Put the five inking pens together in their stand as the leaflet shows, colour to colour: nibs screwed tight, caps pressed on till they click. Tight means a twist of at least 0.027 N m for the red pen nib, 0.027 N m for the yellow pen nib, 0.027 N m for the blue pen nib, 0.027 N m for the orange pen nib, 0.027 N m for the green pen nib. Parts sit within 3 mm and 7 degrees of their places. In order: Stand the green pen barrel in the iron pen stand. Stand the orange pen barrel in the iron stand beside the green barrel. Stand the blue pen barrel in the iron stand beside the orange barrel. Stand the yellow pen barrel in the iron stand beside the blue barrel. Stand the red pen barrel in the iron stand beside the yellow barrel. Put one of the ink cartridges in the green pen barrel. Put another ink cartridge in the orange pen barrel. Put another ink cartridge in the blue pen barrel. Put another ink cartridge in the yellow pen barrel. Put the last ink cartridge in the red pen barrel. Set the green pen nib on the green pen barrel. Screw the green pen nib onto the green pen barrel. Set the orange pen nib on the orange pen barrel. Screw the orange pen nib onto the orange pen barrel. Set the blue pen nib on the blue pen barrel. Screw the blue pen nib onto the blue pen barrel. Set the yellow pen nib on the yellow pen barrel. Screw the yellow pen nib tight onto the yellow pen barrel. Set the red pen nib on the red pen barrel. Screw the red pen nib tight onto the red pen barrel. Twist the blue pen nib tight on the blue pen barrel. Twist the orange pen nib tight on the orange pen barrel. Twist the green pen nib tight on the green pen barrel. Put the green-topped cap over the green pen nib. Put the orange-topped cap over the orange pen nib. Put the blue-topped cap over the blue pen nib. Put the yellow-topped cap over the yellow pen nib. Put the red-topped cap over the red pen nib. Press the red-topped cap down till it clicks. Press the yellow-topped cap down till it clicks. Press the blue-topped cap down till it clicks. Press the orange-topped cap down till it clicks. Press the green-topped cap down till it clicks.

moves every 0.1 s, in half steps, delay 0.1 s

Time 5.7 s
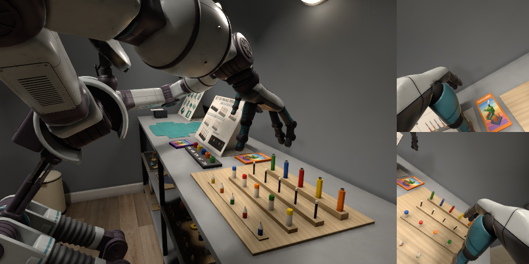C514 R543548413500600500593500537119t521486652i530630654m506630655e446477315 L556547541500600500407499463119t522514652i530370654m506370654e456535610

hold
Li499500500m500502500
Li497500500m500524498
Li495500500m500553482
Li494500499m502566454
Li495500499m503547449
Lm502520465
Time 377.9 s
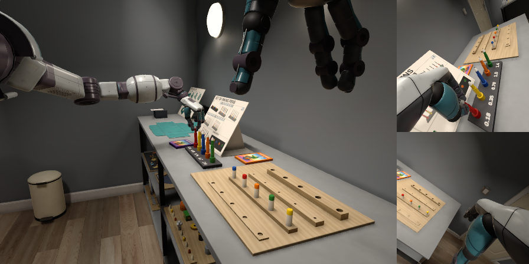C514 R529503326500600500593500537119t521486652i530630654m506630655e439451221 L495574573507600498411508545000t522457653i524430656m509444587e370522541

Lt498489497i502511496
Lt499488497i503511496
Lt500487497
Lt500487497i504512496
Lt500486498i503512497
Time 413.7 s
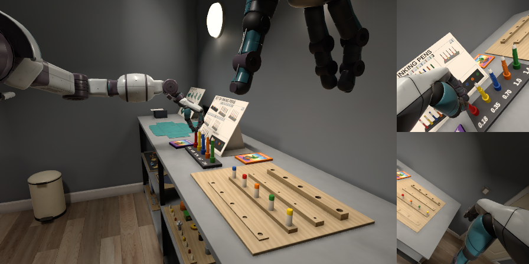C514 R528503327500600500593500537119t521486652i530630654m506630655e439451221 L494576573505600500400505503000t524449652i534433654m508439652e358517542

L502500502500540500500e531508498
L502500502500540500500
L502500500500540500500
L502500500500540500500
L502500502500540502500
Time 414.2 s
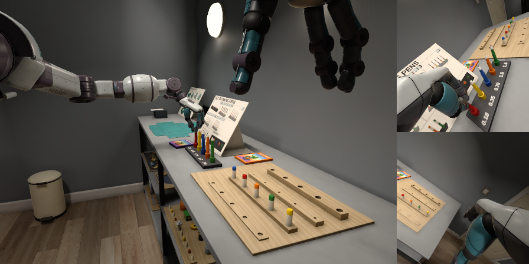C514 R528503327500600500593500537119t521486652i530630654m506630655e439451221 L494576574506600498407506536000t525449652i534433655m508440652e367520542

L502500502500542502500
L504500501500542502500
L502500500500540502500
L504500501502540502500
L504500501502540502500
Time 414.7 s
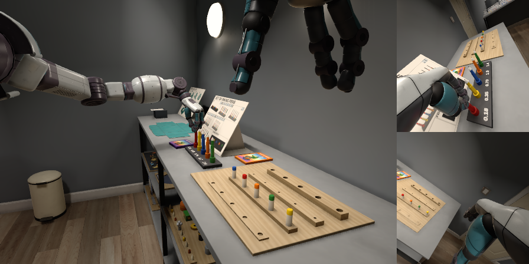C514 R528503327500600500593500537119t521486652i530630654m506630655e439451221 L494576574505600496425506566000t526447651i534434654m508441651e381522539

L502500498500536502500
L502500500500524502500
L502500500502516502500
L500500500500500500500
hold
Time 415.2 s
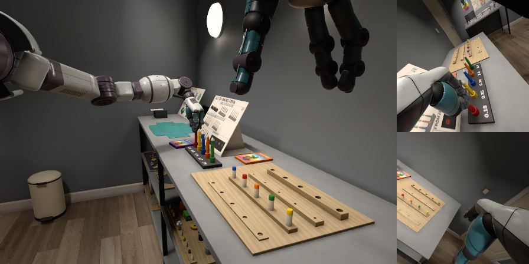C514 R529503326500600500593500537119t521486652i530630654m506630655e439451221 L495576574504600495439506579000t527447651i534433654m508442651e390521537

L498500500500494500500
hold
hold
Lt496490496i498509497m500501500
Lt496495497i498505498m501497501
Lt495506501i500496500m501488503
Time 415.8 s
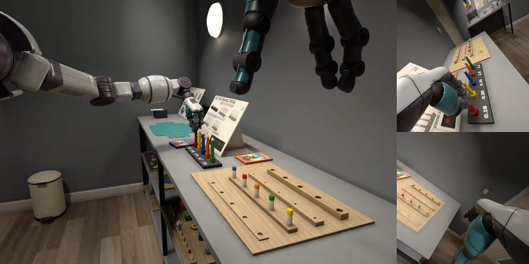C514 R529503326500600500593500537119t521486652i530630654m506630655e439451221 L494576574504600495437507577000t527446651i534434654m508442651e388522538

Lt494516502i499490500m501481503
Lt495518502i500489500m501480503
Lt498513501i499490499m501481503
Li499492500m501484504
Lt500501500
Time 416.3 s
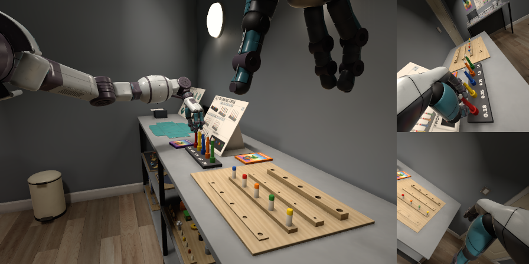C514 R528503327500600500593500537119t521486652i530630654m506630655e439451221 L494576574504600495437507577024t521464653i534420654m509420654e388522538

Li500500501m500501500
Li500502500m500505499
hold
hold
Li500501500
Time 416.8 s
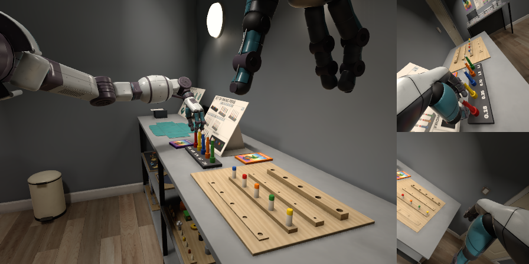C514 R528503327500600500593500537119t521486652i530630654m506630655e439451221 L494576574504600495437507577025t521465653i533419654m509419654e388522538

hold
L500496500
L500484500
L500474500
L500466500
L500466500
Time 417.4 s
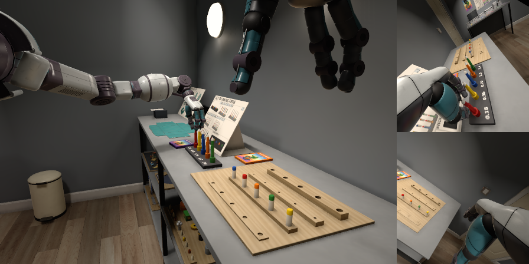C514 R529503327500600500593500537119t521486652i530630654m506630655e439451221 L495571574504600495437506577025t521465653i533420654m509419654e388520538

L500464498500498500500
L501466494500494500500
L504468488500486500500
L504472482500478500500
L507478475500468500500
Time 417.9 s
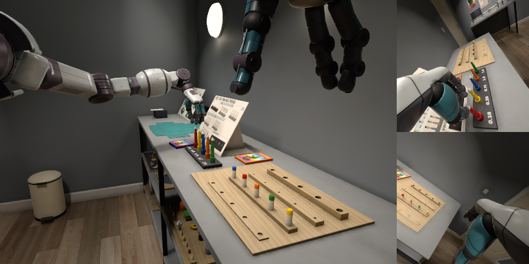C514 R529503327500600500593500537119t521486652i530630654m506630655e439451221 L495563572504600496430506571025t521465653i533420654m509419654e383519540

L508484471500462500500e436494511
L511488467498460498500e436492511
L509492465498460498500
L511496465500460498500
L511496465500460498500
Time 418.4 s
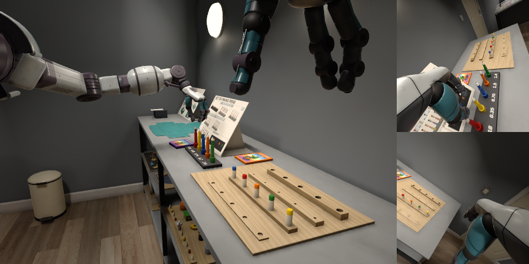C514 R528503327500600500593500537119t521486652i530630654m506630655e439451221 L498560564505600497410505544025t521465653i533420654m509419654e369517542

L511496465500460498500
L509498465498458498500
L511498465500458498500
L511498465500460498500
L511500465500460500500
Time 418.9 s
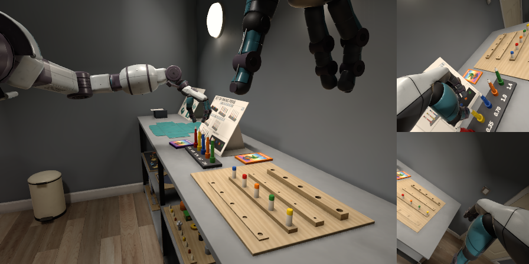C514 R528503326500600500593500537119t521486652i530630654m506630655e439451221 L500559556506600500401506510025t521465653i533420654m509419654e360515543

L511504465500460500500
L513506465500460500500
L511508467500460498500e502498500
L511512467500458498500
L510516471500458500500
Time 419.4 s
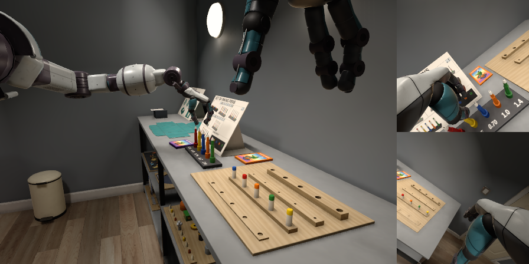C514 R529503326500600500593500537119t521486652i530630654m506630655e439451221 L503561547506600502403506475025t521465653i533420654m509419654e360514543

L507524475500460500500
L506530483500462500500
L504534488500466500500
L503534494500472500500
L500536498500478500500
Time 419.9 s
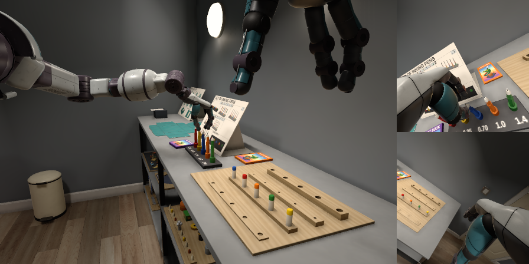C514 R529503326500600500593500537119t521486652i530630654m506630655e439451221 L504568543505600503416506446025t521465653i533420654m509419654e364520542

L500534500502484500500
L500530500502490500500
L500524498500494500500
L500516500
L500508500500498502500
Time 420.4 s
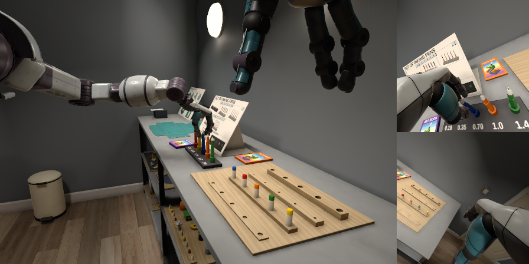C514 R529503326500600500593500537119t521486652i530630654m506630655e439451221 L504575543505600503421506439025t521465653i533420654m509419654e365523541

hold
hold
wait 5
Lt500498500i500502500m500503500
Lt500496500i500504500m500505500
Lt500496500i500505500m500505500
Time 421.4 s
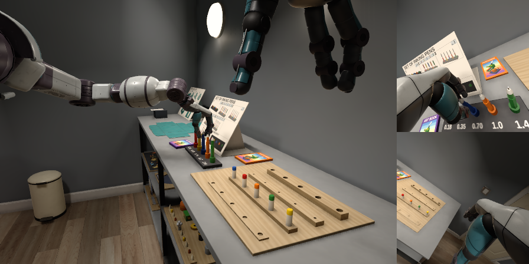C514 R529503326500600500593500537119t521486652i530630654m506630655e439451221 L504575543504600503421505439021t521463653i533422655m509422654e366524541

Lt500496500i500505500m500505500
Lt500496500i500505500m500505500
Lt500496500i500505500m500505500
Lt500496500i500505500m500505500
Lt500496500i500505500m500505500
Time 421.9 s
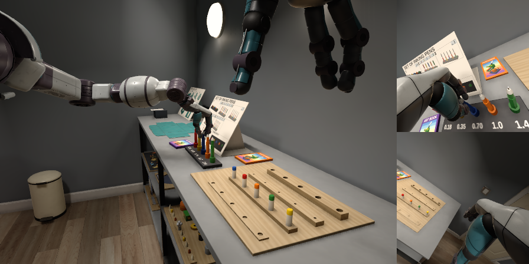C514 R529503326500600500593500537119t521486652i530630654m506630655e439451221 L504575543504600503421505439007t522457653i534429655m509430655e366524541

Lt500496500i500505500m500505500
Lt500499500i500502500m500501500
L500502500t500493498i499503499m499503498
L500502500t501486495i499505497m499506496
Lt502483494i498507497m499508496
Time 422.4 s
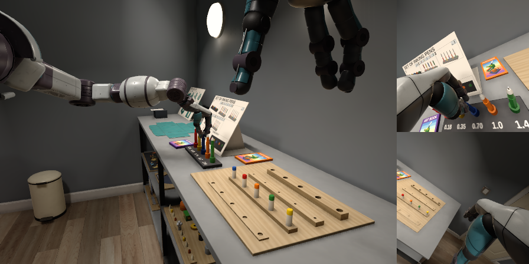C514 R529503326500600500593500537119t521486652i530630654m506630655e439451221 L504575543504600503421505439000t522454653i533434654m509433654e366524541

hold
Lt501485495i499507498m499508496
Lt500487496i499506498m500508497
Lt500491497i499504498m500506497
hold
L500500500500512498500i499503499e491488505
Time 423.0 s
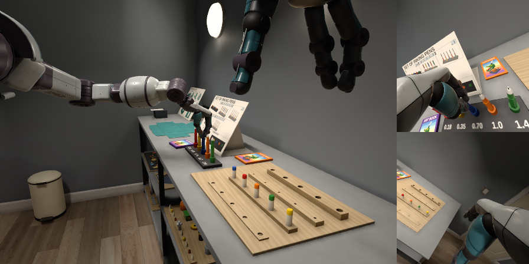C514 R529503326500600500593500537119t521486652i530630654m506630655e439451221 L504575543504600503421505439000t522452653i533435654m509433654e366524541

L500500502500528500500
L498500502500538500500t500490497i499504499
L498500502500540500500t501488496i499506498m499507497
L498500502500540500500t501486495
L500500502498540500500t501485495m500508497
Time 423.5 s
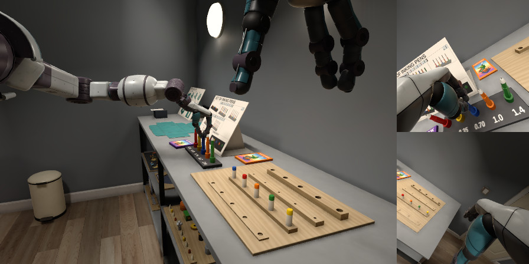C514 R528503326500600500593500537119t521486652i530630654m506630655e439451221 L504575543505600503407505464000t523452652i534434654m508434654e362520542

L500500502498540500500i498507497
L500500502498540500500
L500500502500540500500
L502500502500540500500
L502500502500540500500
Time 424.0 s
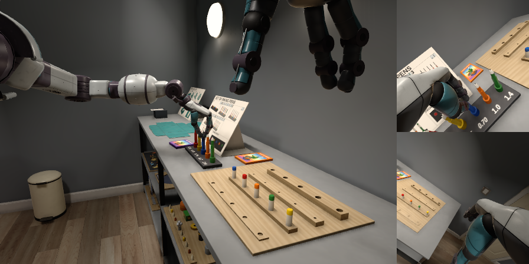C514 R528503327500600500593500537119t521486652i530630654m506630655e439451221 L504575544505600501400505498000t525451652i534433654m509436653e361518542

L500500502500540500500
L500500500500542500500e518500498
L500500500500542502500
L502500502500540502500
L502500502500540500500
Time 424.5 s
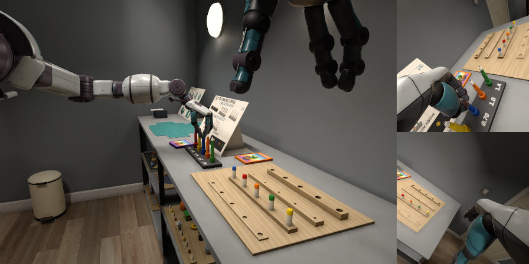C514 R528503327500600500593500537119t521486652i530630654m506630655e439451221 L504575544505600499406505533000t527450652i534433655m509438653e366520542

L502500500498540500500
L500500500500540500500
L502500500500540502500
L502500502502540502500
L502500500500532502500
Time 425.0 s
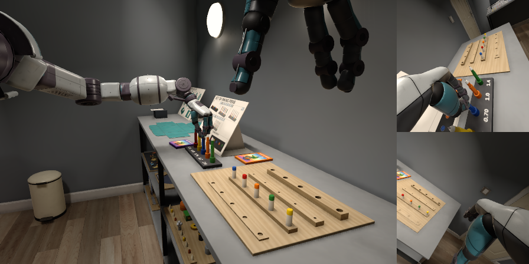C514 R528503327500600500593500537119t521486652i530630654m506630655e439451221 L504576544505600497422506563000t529449652i534433655m509440652e375523540

L500498500500522500500
L500498500500516500500
L500500500502514502500
L500500498500496500500
hold
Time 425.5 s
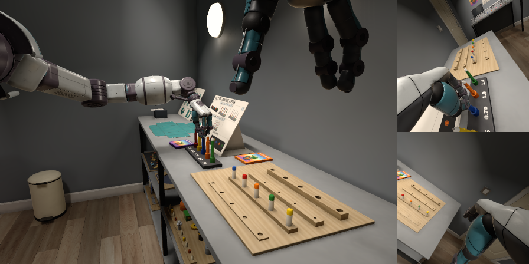C514 R529503327500600500593500537119t521486652i530630654m506630655e439451221 L504576544504600496431506572000t529449652i534433654m509440652e379524539

hold
hold
hold
Lt494490496i498507497m500500499
Lt493500499i499500499m500492501
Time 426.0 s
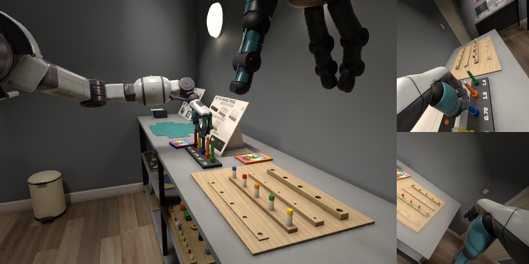C514 R529503327500600500593500537119t521486652i530630654m506630655e439451221 L504576544505600496428506569000t529448652i534433654m509440651e378524539

Lt492511501i500490500m501485502
Lt492516501i500489500m501481503
Lt495515502i500490500m501482504
Lt499507501m500490502
Li500498500m500498500
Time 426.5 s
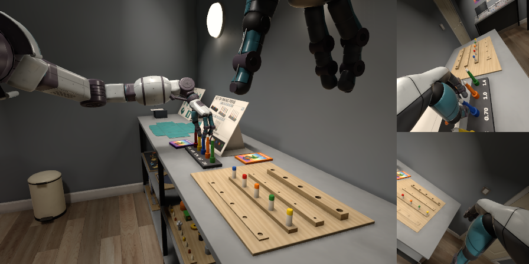C514 R529503326500600500593500537119t521486652i530630654m506630655e439451221 L504575544505600496428506570025t521465653i534419655m509418655e378524539

hold
hold
hold
L500494500
L500486500
L500480500
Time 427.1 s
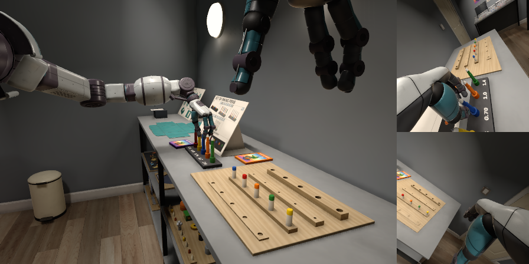C514 R529503327500600500593500537119t521486652i530630654m506630655e439451221 L504575544505600496428506570025t521465653i534419654m509419654e378524539

L498482500
L500482500
L500482500
L500480500
L500480500
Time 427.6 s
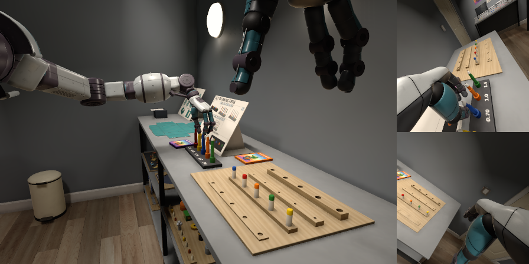C514 R529503326500600500593500537119t521486652i530630654m506630655e439451221 L504570544505600496428506570025t521465653i534419654m509419654e378522540

L502480498500498500500
L503482494500494500500
L503486490500486500500
L504492486500478500500
L504496482500470500500
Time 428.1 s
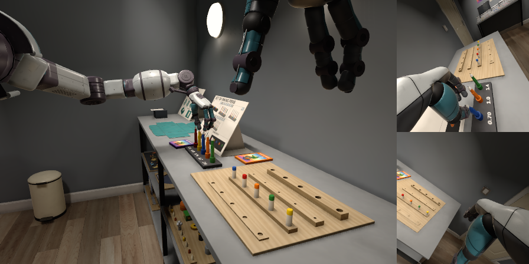C514 R529503326500600500593500537119t521486652i530630654m506630655e439451221 L505566543505600496424506565025t521465653i534419654m509419654e375521540

L505498480500464500500e465488507
L505498480500462500500e463486507
L505500480500460498500e465484507
L505502480500460498500
L505500480500460498500
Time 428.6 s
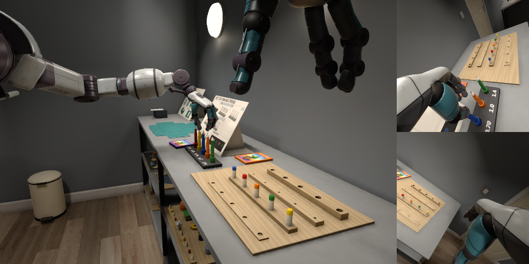C514 R529503326500600500593500537119t521486652i530630654m506630655e439451221 L506565538505600498407506537025t521465653i534419654m509419654e367518542

L505500480498460498500
L507500481498460498500
L507502481500460500500
L507502481500460500500
L506502483500460500500
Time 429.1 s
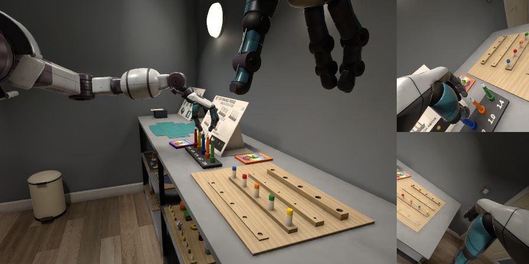C514 R528503326500600500593500537119t521486652i530630654m506630655e439451221 L507566533506600500400506503025t521465653i534419654m509419654e365517542

L506502483500460500500
L506504483500458500500
L504508482500458500500
L504512486500460500500e517512496
L503516490502462500500e519510496
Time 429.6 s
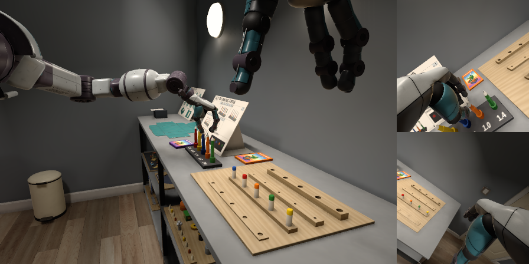C514 R528503326500600500593500537119t521486652i530630654m506630655e439451221 L509567529505600501405506468025t521465653i534419654m509419654e367520541

L503518496502464500500e519516494
L500520498500468500500
L500520500500474500500
L500520500500480500500
L500520500502486500500
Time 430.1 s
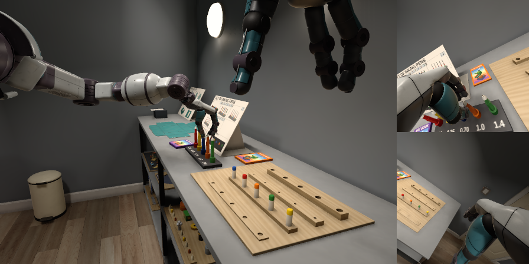C514 R529503326500600500593500537119t521486652i530630654m506630655e439451221 L509572529505600503418506444025t521465653i534419654m509419654e371524540

L500518498502490500500
L500514500
L500510500500498502500
hold
hold
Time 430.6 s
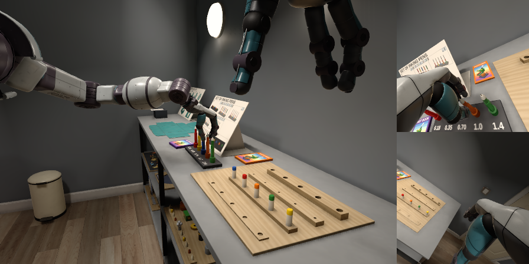C514 R529503326500600500593500537119t521486652i530630654m506630655e439451221 L509575529504600504421505439025t521465653i534419654m509419654e373526539

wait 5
Lt500495500i500503500m500503500
Lt500494500i500505500m500505500
Lt500494500
Lt500495500i500505500m500505500
Lt500495500i500505500m500505500
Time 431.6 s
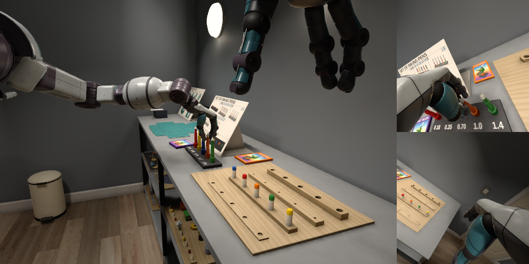C514 R529503326500600500593500537119t521486652i530630654m506630655e439451221 L509575529504600504421505439014t522459654i534424655m509424654e373526539

Lt500495500i500505500m500505500
Lt500495500i500505500m500505500
Lt500495500i500505500m500505500
Lt500500499i500506500m500505500
Lt500495498i499502499m499501499
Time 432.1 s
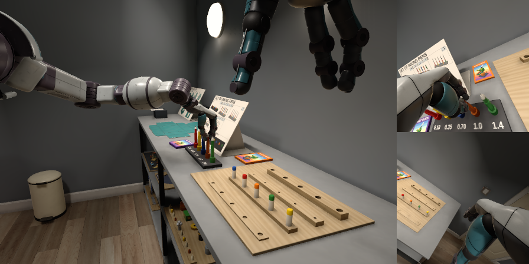C514 R529503326500600500593500537119t521486652i530630654m506630655e439451221 L509575529504600504421505439002t522453654i534431655m509431655e373526539

L500502500t501488496i498503498m499503498
Lt502481493i498505497m499506496
Lt502482494i498507497
Lm500508496
Lt501485495
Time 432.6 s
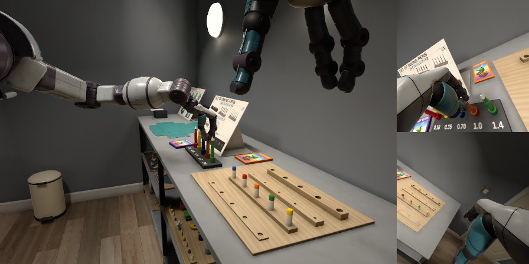C514 R529503326500600500593500537119t521486652i530630654m506630655e439451221 L509575529504600504421505439000t522450652i533432654m509431654e373526539

hold
hold
L500500500500516500500
L500500502500530500500
L497500504500538500500
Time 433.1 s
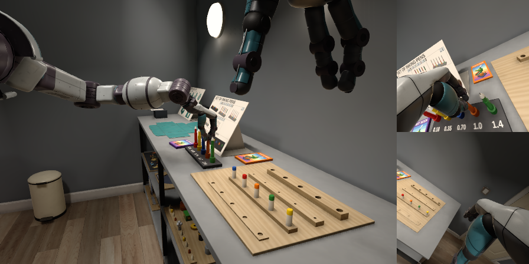C514 R529503326500600500593500537119t521486652i530630654m506630655e439451221 L509575529504600503416505447000t522450653i533432654m509431654e371525540

L500500502500540500500
L500500502500542500500
L500500502498542500500e483478508
L500500502498540500500
L499500504498540500500
